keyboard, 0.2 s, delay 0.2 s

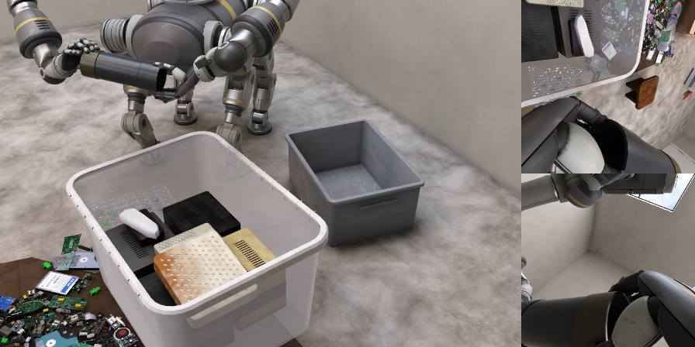R -436 589 1365, 76 15 -63, 14 -99 -7, 63, tips 14 3 105, 18 78 105, 4 78 105, -10 78 102, -23 74 92. L -278 613 1308, -95 -17 26, 22 -97 14, 62, tips 13 -3 105, 18 -78 107, 3 -78 105, -11 -76 102, -24 -77 91. Camera 1151, -2 57 82, 100 3 0

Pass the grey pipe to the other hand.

R> z5 thumb 0 -2 0 index 0 2 0 middle 0 3 0 ring 0 3 0 little 0 2 0 L> x15 ring 1 1 0
